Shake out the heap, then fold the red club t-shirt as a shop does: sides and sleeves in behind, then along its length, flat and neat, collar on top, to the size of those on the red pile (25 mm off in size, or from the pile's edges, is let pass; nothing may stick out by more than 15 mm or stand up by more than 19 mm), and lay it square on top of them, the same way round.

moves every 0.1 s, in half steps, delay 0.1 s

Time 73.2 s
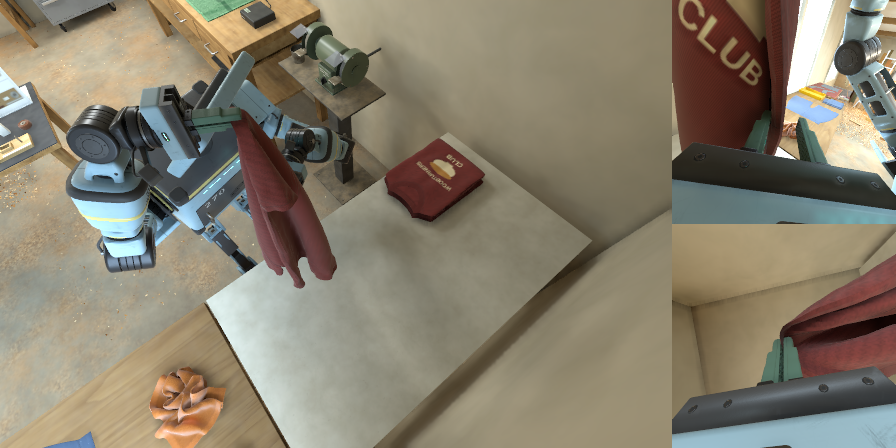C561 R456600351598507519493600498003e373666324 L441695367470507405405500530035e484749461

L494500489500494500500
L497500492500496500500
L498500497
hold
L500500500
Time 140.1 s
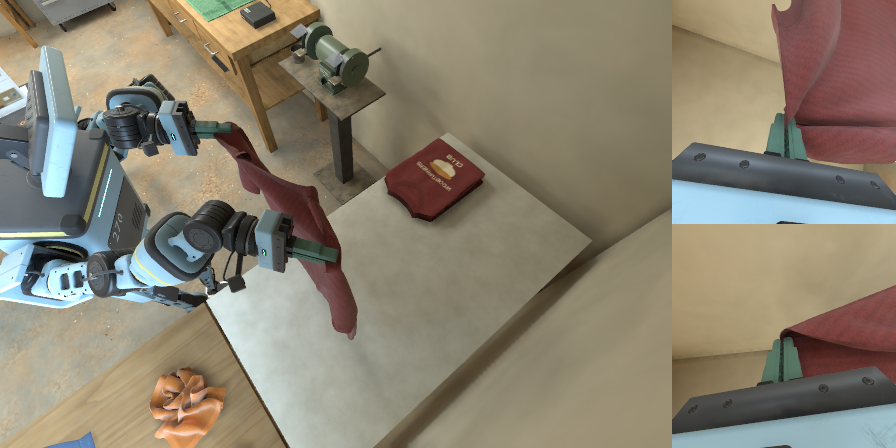C561 R492636304596516478480597484003e372665310 L434636379599514505486598490003e354661441

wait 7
R489502506 L489500506
R476504515500498500500 L475502514
R463508521501494502500 L461506522
R452508526501492502500 L450508527
R447508530500492500500 L447508530500502500500
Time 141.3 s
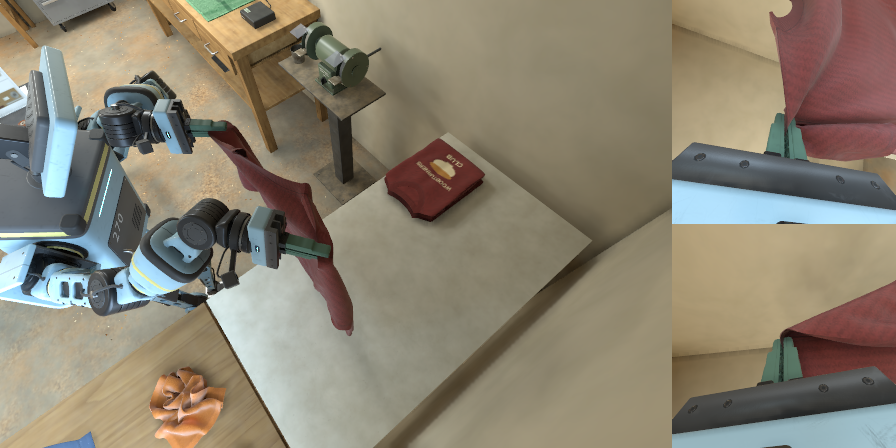C561 R486636307597517481480597484003e372672296 L428637382599514505487599490003e354661448

R450508530500492500500 L450506530
R460508523501494502500 L459504526
R471506515501496502500 L470504517
R486502508 L485502506
R497500502 L496500501
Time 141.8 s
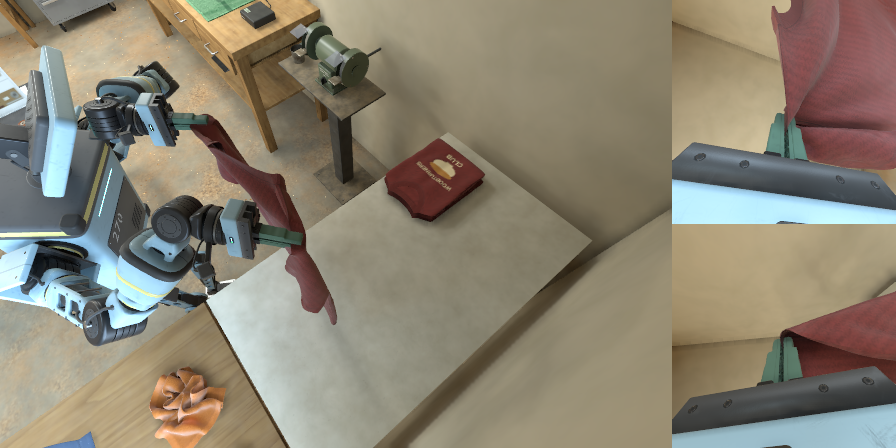C561 R475638313597517486481597483003e370676287 L417638388599514504486598489003e354662457

hold
L500500500500500497500
hold
hold
hold
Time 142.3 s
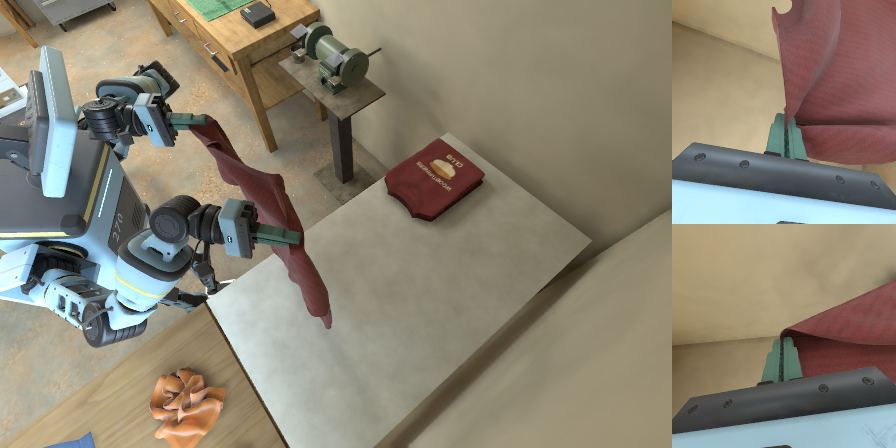C561 R475638313597517486480597484003e370676287 L417638388599513504487599489003e354662457

hold
hold
B499499500
B494497500
B485492500
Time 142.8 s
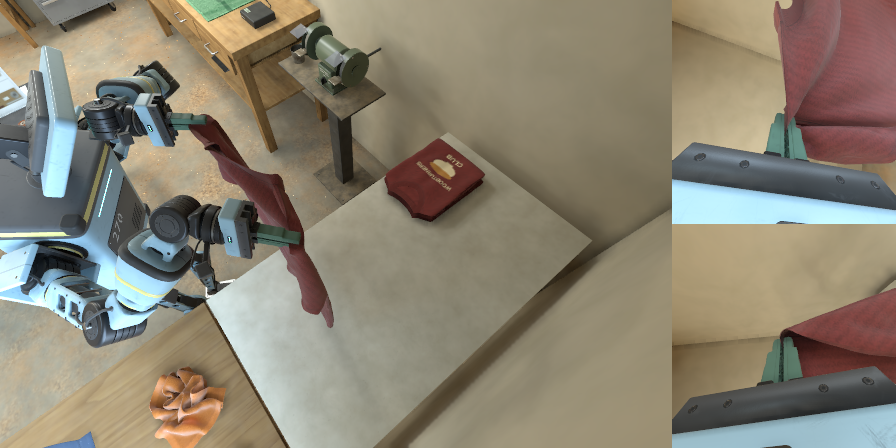C561 R475638313597517486480597483003e369676287 L417638388599513504487599489003e353662456

B475485500
B466479500
B458475500
B451471500
B447469501
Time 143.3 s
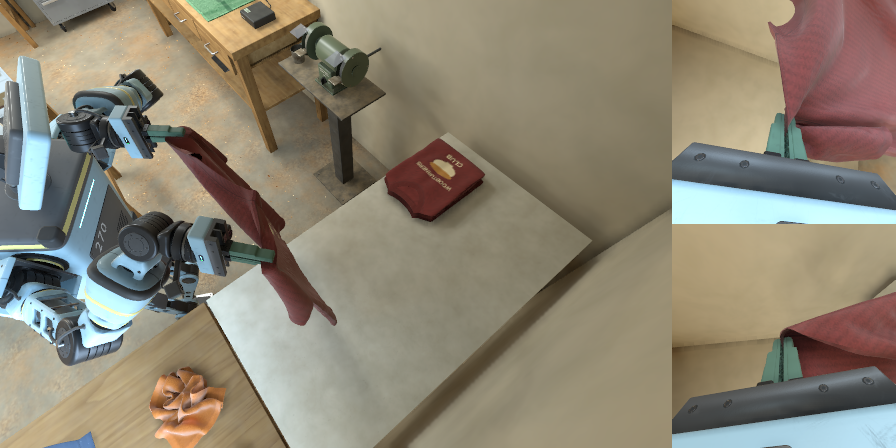C561 R459638301597518486480597484003e351676273 L401638376599513504487599489003e335662442

B445467501
L497498500 B444467500
B445467500
B447468500
B452472501
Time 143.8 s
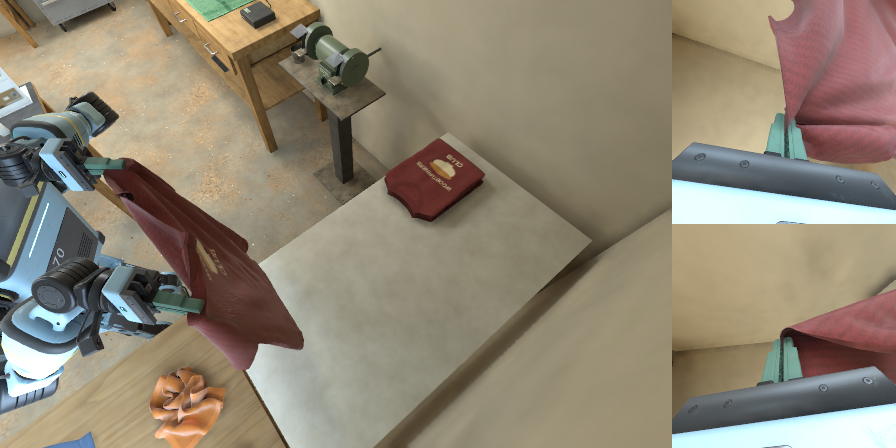C561 R431638279597517486480597484003e324676251 L373638354599513504487599489003e307662420

B458476500
B466480500
B475485500
B484490500
hold
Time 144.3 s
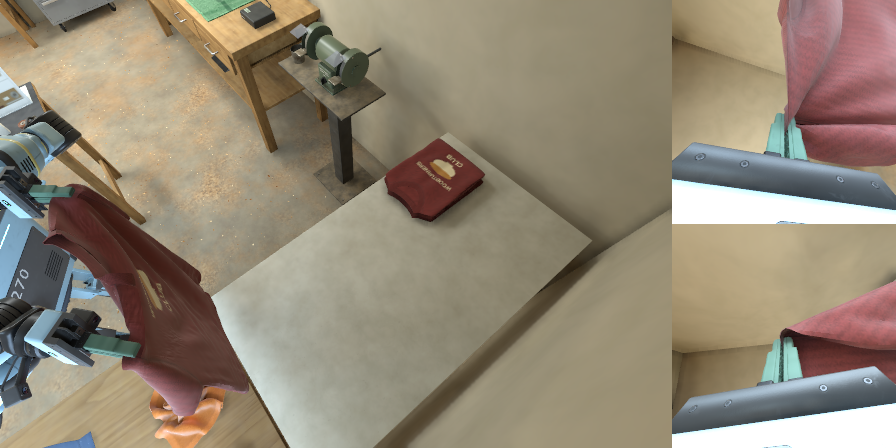C561 R413638265598517486481597484003e308676239 L354638340599513504487599490003e292662408

hold
hold
hold
hold
hold
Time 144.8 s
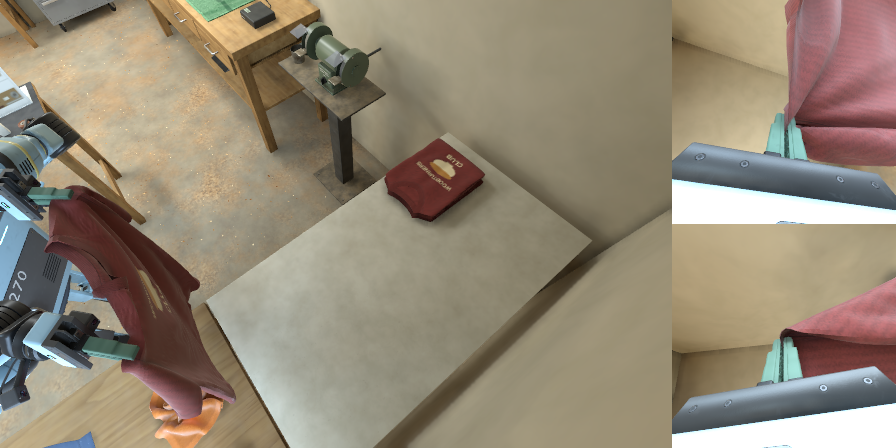C561 R413638266597518486480597483003e308676239 L355638341599513504487599489003e292662409

hold
hold
hold
hold
hold
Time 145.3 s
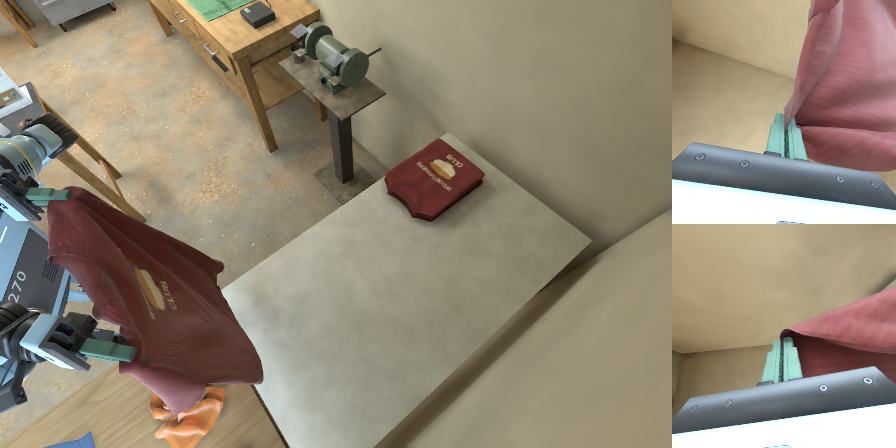C561 R413638265597517486480597483003e308676239 L355638340599513504487599489003e292662408

hold
hold
hold
L500500500
hold
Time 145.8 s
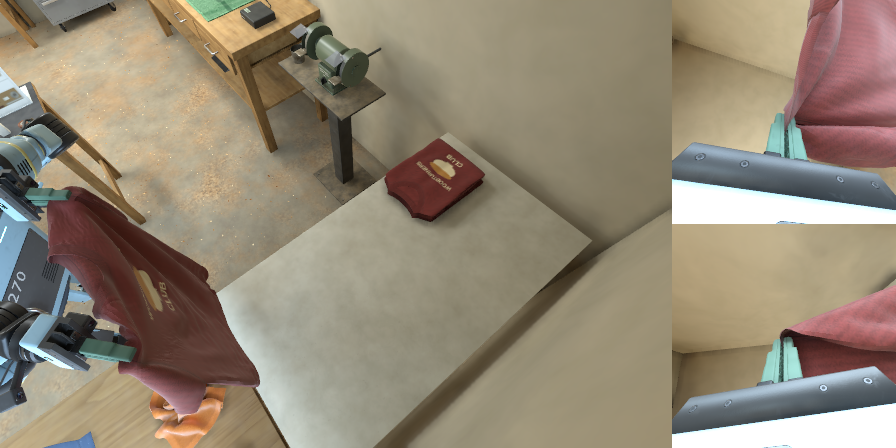C561 R413638265597517486480597484003e308676239 L355638340599513504487599489003e292662408

hold
hold
hold
hold
hold
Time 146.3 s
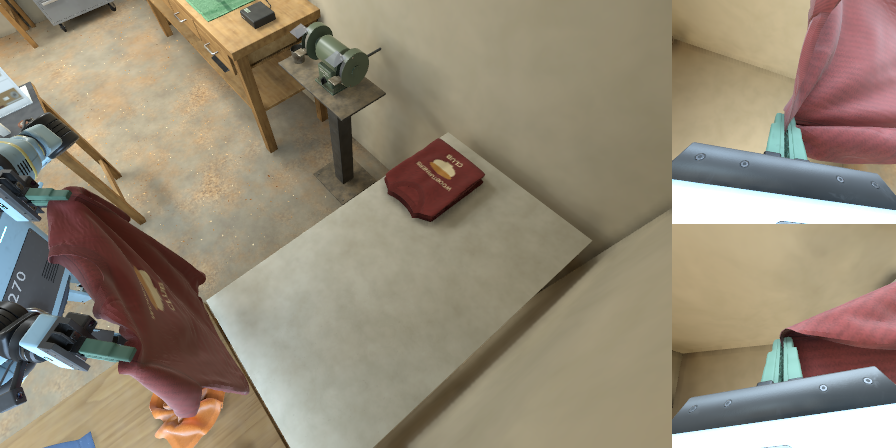C561 R413638265597517486480597484003e308676239 L355638340599513504487599489003e292662408

hold
hold
hold
hold
hold
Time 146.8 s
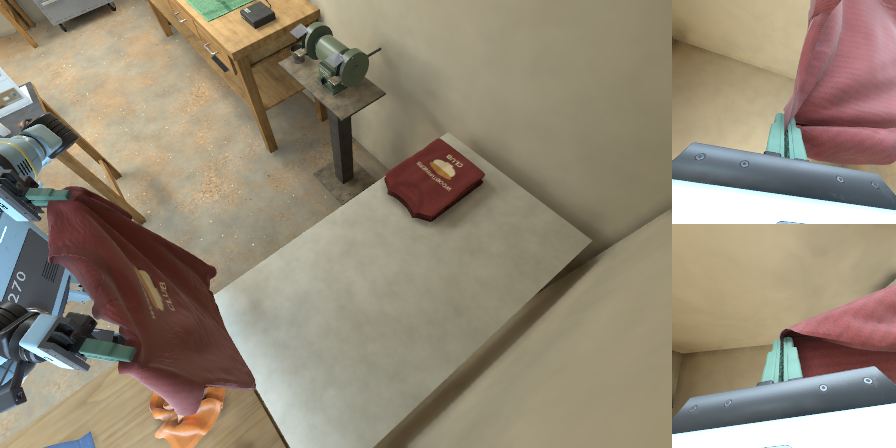C561 R413638265597517486480597484003e308676239 L355638340599513504487599489003e292662408

hold
hold
hold
hold
hold
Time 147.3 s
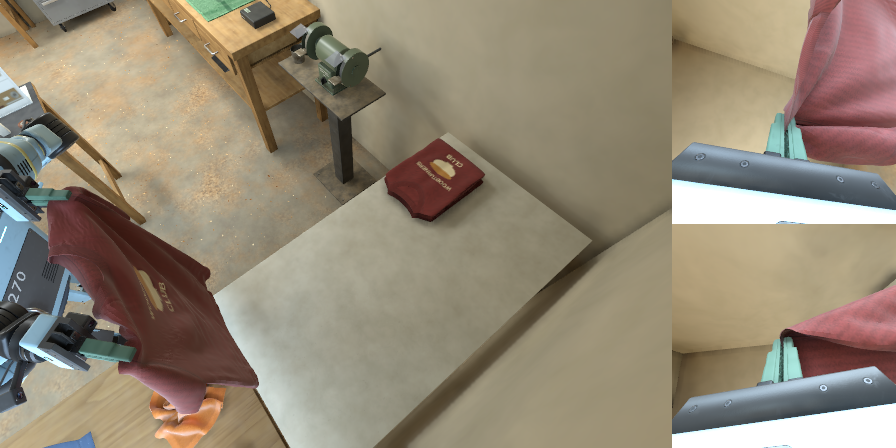C561 R413638265597517486480597484003e308676239 L355638340599513504487599489003e292662408

hold
hold
hold
hold
hold
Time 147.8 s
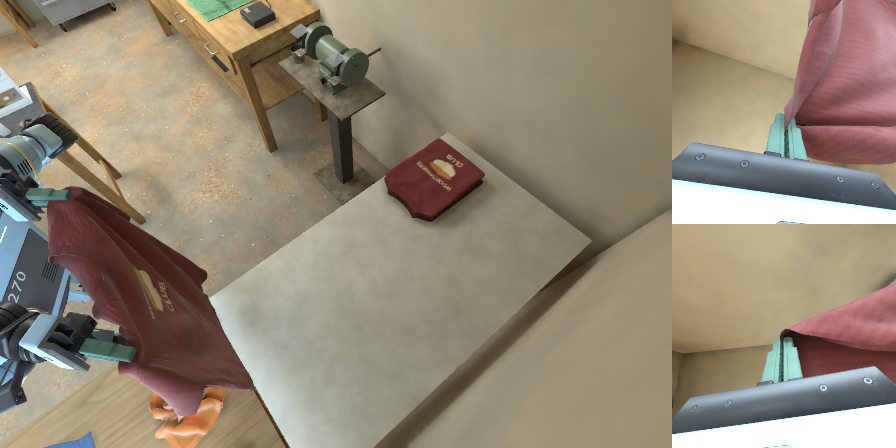C561 R413638265597517486480597484003e308676239 L355638340599513504487599489003e292662408

hold
hold
hold
hold
hold
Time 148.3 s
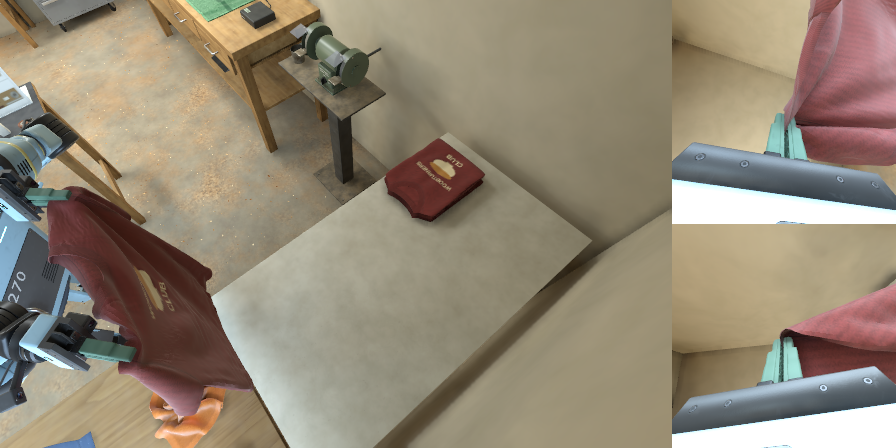C561 R413638265597517486480597484003e308676239 L355638340599513504487599489003e292662408

hold
hold
hold
hold
hold
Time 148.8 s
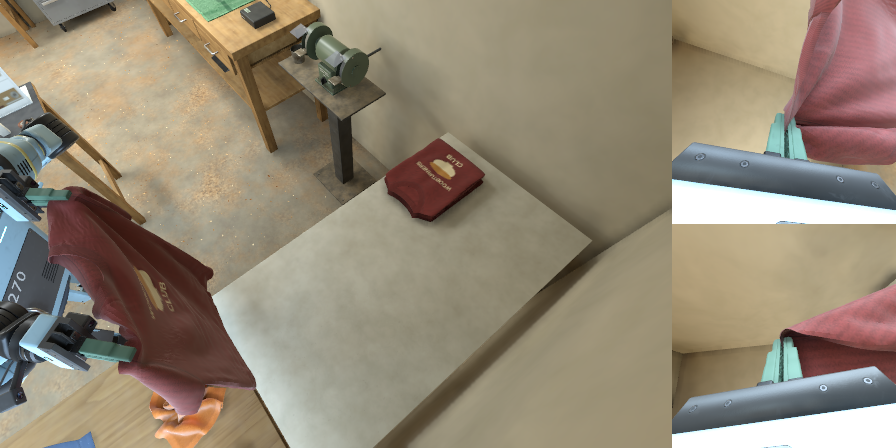C561 R413638265597517486480597484003e308676239 L355638340599513504487599489003e292662408

hold
R500498500 L498498501
R497496500 L497496500
R498498501e506506501 L500498500e503506498
R502504499e510510503 L502502499e510510497
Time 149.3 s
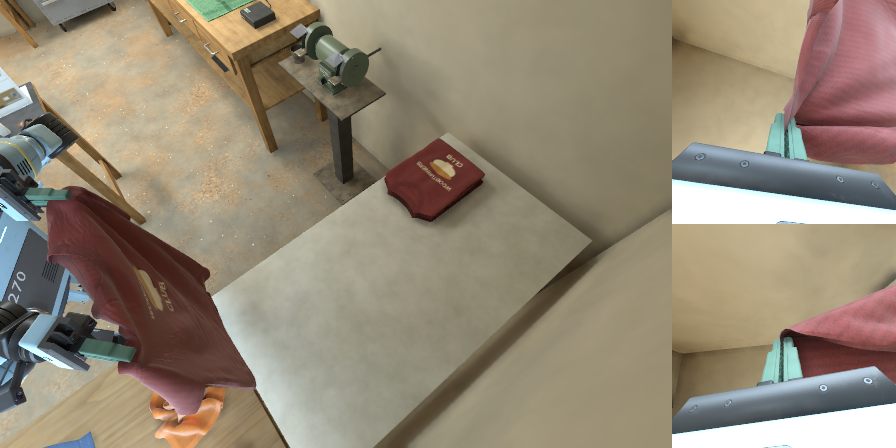C561 R413637265598517486481597484003e308676239 L354638340599513504487599489003e292662408

Le505506496
R497484500
hold
L500504503
hold
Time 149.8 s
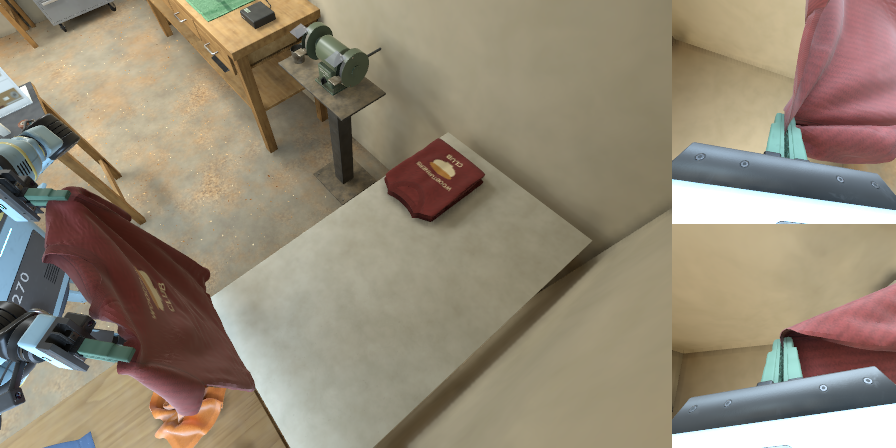C561 R413638265598517486480597484003e309677239 L354638340599513504487599489003e292662408

hold
hold
hold
hold
hold
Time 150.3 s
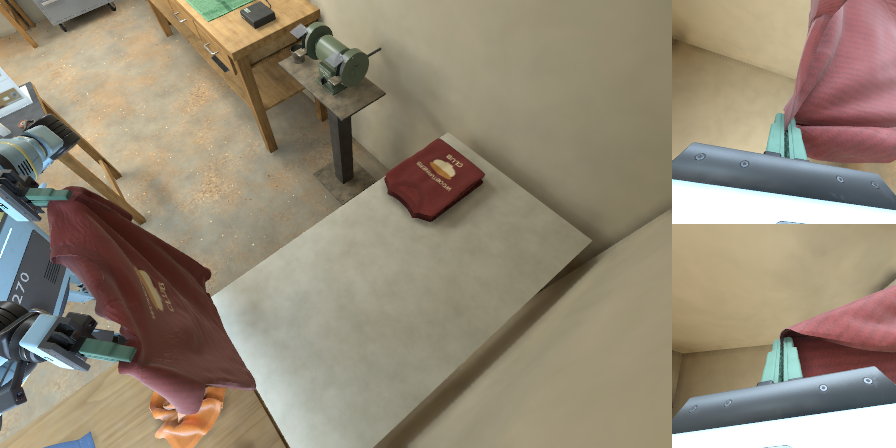C561 R413638265598517486480597484003e309677239 L354638340599513504487599489003e292663408

hold
hold
hold
hold
hold
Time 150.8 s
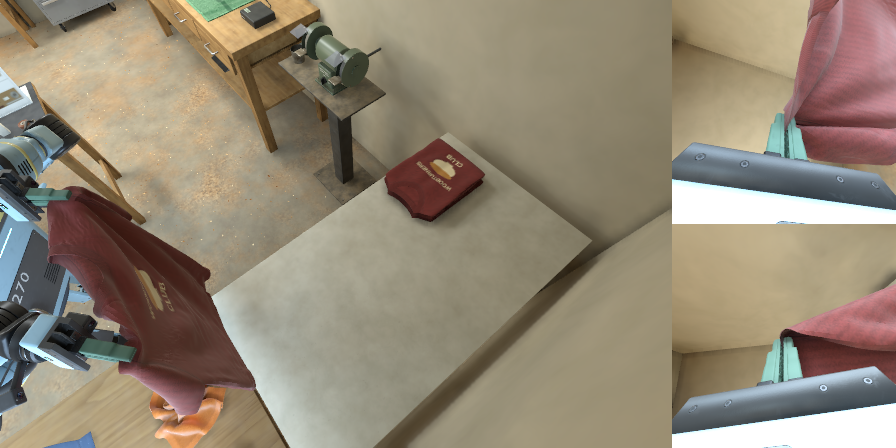C561 R413638265597517486480597484003e309677239 L355638340599513504487599489003e292663408

hold
hold
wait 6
R503514500 L503512500
R510532503 L510528503
R518550507501500502500 L519546506500498503500
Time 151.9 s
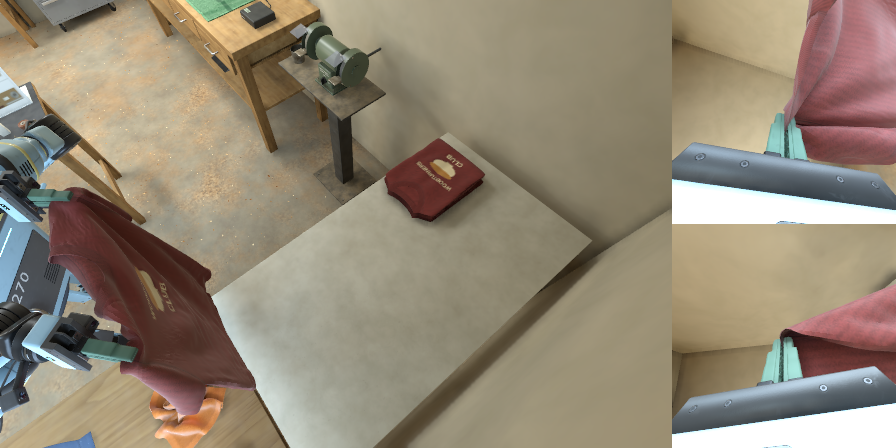C561 R414641266597517486480597484003e309679238 L355641340599513504487599489003e293664409

R524558512 L526556511498498504500
R532560519500498503500 L532558519498500504500
R535554526498498504500 L535556526496500505500
R536548531497498502500 L537550532496500505500
R539548535497498502500 L538550534496500505500
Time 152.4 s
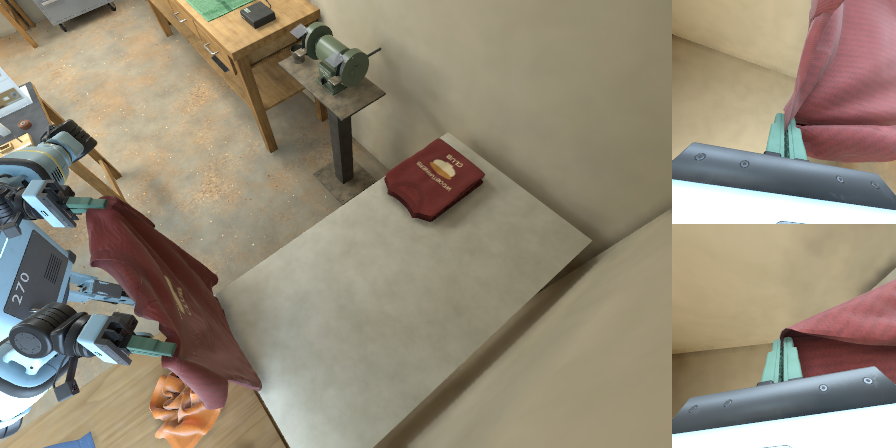C561 R422656271597520487478596482003e312685242 L364656346598518504483598487003e296674414

R540548533498500504500 L538550534495500504500
R540548533498500504500 L540550533494500505500
R539550531 L539550531493502508500
R539550531 L536550531492504509500
R537552529e509504541 L536552531492504509500e498530527
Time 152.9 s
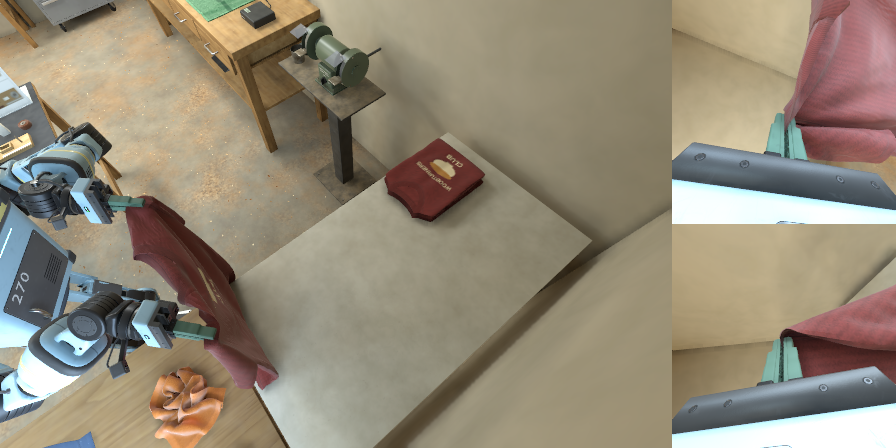C561 R434672281597523487475595481003e317688254 L376672355597525501475595481003e297684422

R537550529e507496542 L537550529492504509500
R537548529e507498552 L537550529490504510500
R536554528e507506560 L535554529490504510500
R530538523e503502558 L528538524492502506500
R519528516e502502549 L520528517495502504500
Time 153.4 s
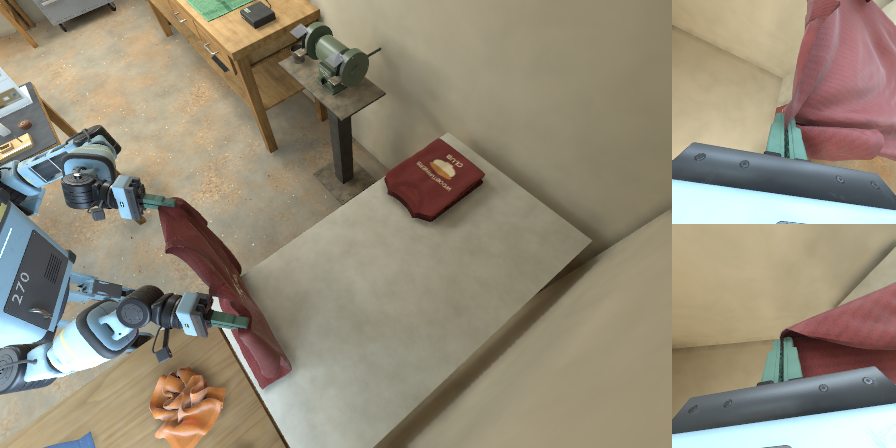C561 R443684288597522487476595481003e318688268 L385684363594533496468591475003e297693427

R509514508 L509514508497502502500
hold
hold
hold
hold
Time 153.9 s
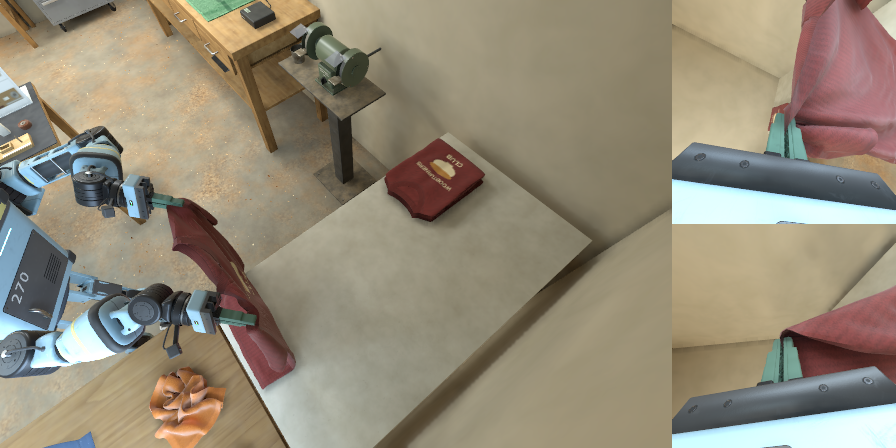C561 R444686288597522487476595481003e318688272 L386686363594533495467591474003e297694428

hold
L499500498
R498498497 L498500497 B501501500
R496500495 L495500496 B502501500
R496500495 L495500496 B503502500
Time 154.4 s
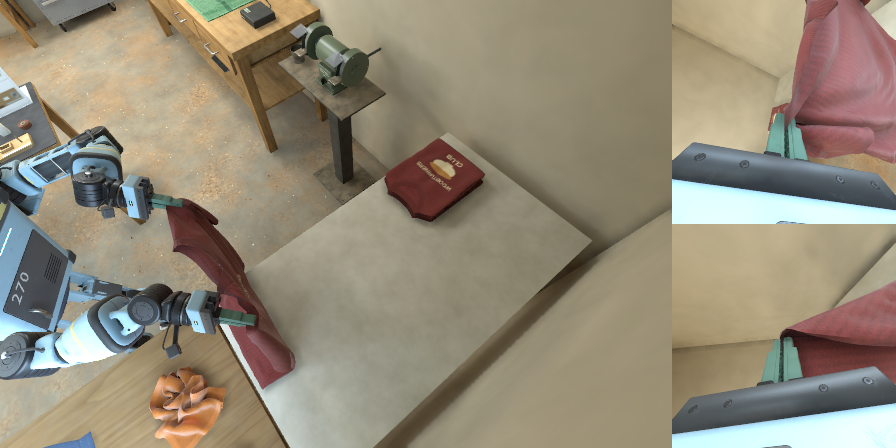C561 R444685288597522487476595481003e319689270 L385686363594533495467591474003e297694428

R495502496 L494500495 B504502500
R492500493 L491500494 B505503500
R490500493 L488498491 B506503500
R487500490 L488500491 B506504500
R486502488 L487500490 B507504500
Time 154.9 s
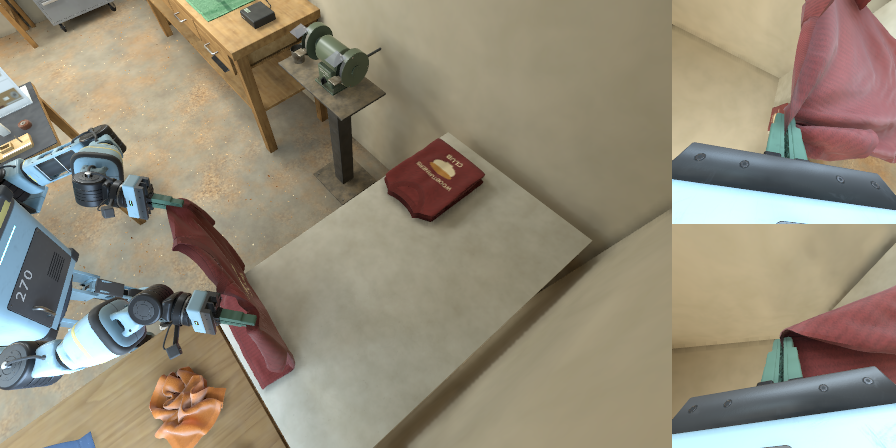C561 R444685288597522487476595481003e321689265 L385686363594533495467591474003e300694430

R486500488 L486500488 B508505500
R486500488 L485500486 B509505500
R483500488 L483500488 B510506500
R481502484 L482500486 B510506500
R481500484 L481498484 B511507500
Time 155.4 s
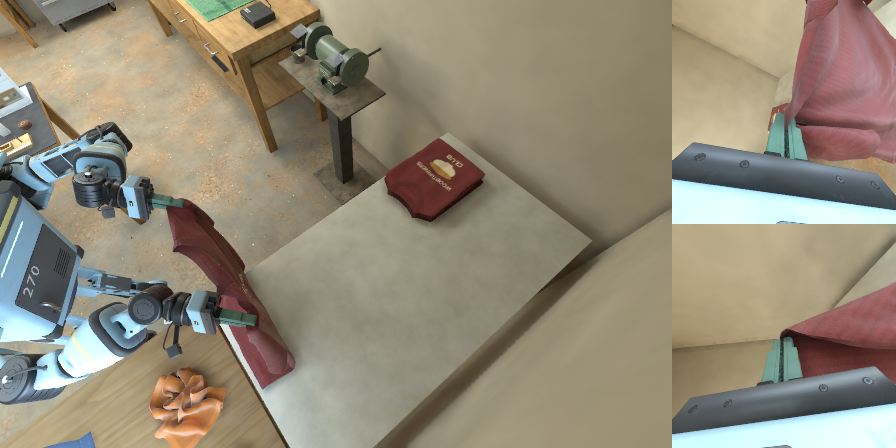C561 R444685288597522487476595481003e324690259 L385686363594533495467591474003e305693432

R480500483 L478500484 B511507500
R480500483 L477500482 B512507500
R477502482 L478500481 B512507500
R476500481 L477500480 B513508500
R477502480 L476500481 B513508500
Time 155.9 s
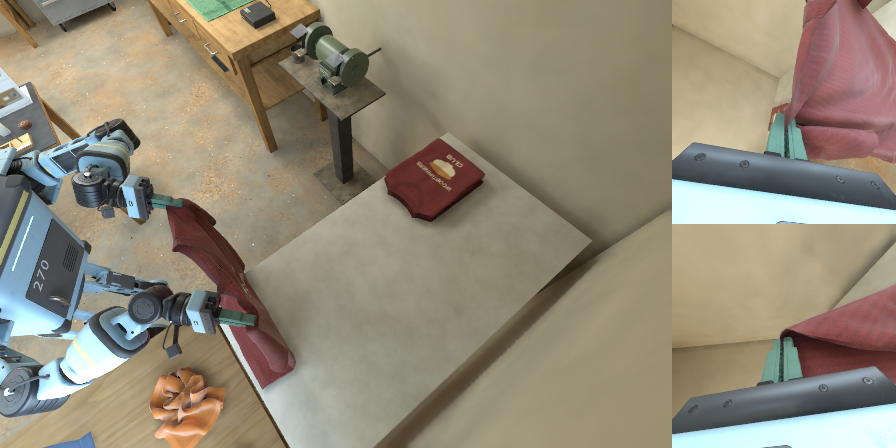C561 R444685288597522487476595481003e327691253 L385686363594533495467591474003e312693435

R476500481 L474500482 B514508500
R474500479 L476500481 B514508500
R474500479 L476500478e503488488 B514509500
R474502479 L473500478 B514509500
R473498480 L472500479 B515509500
